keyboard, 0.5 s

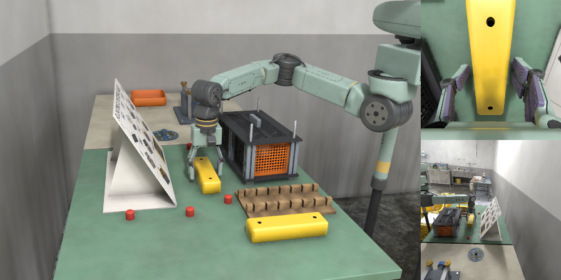R -3 519 1103, 0 100 0, -98 0 -21, 74. Base. Camera 549, 1 35 94, 100 -2 0

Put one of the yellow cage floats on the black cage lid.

> f1 x30
